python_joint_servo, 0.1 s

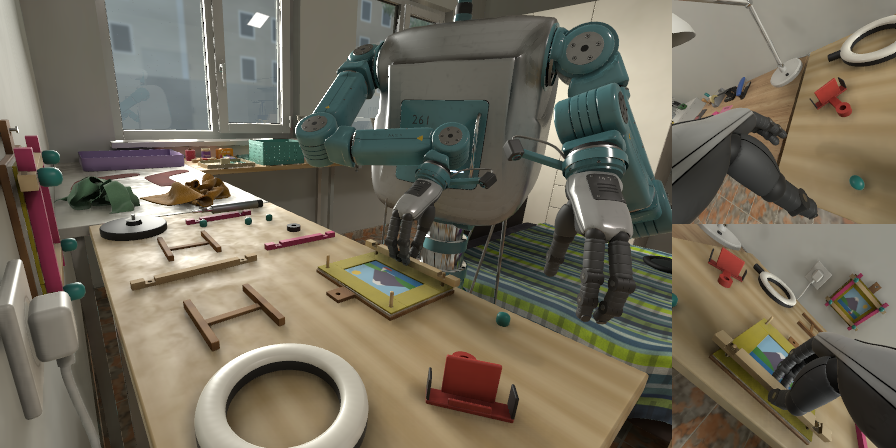R joints 63 -2 -96 104 17 -112 111, 377 61 39, 5 -1 -100, 97 -24 6, 10, tips 15 34 124, 23 60 125, 7 59 125. L joints 16 27 -7 129 8 -102 45, 449 305 88, 0 -6 -100, -88 -48 3, 90, tips 15 6 125, 24 -100 125, 6 -99 125. Torso joints 280. Base. Camera 927 299 275, -77 -56 -30, -60 80 4
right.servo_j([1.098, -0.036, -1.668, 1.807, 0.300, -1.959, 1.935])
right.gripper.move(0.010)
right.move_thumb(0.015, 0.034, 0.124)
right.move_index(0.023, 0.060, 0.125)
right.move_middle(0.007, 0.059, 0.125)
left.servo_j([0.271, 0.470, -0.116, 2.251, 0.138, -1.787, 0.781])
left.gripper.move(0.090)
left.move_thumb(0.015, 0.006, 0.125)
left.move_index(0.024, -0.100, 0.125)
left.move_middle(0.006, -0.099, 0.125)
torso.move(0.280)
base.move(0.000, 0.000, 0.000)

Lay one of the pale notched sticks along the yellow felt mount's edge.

right.servo_j([1.071, -0.033, -1.663, 1.794, 0.267, -1.949, 1.918])
right.gripper.move(0.000)
right.move_thumb(0.016, 0.040, 0.122)
right.move_index(0.023, 0.058, 0.124)
right.move_middle(0.006, 0.057, 0.124)
left.servo_j([0.269, 0.470, -0.117, 2.250, 0.137, -1.784, 0.781])
left.move_thumb(0.015, 0.005, 0.124)
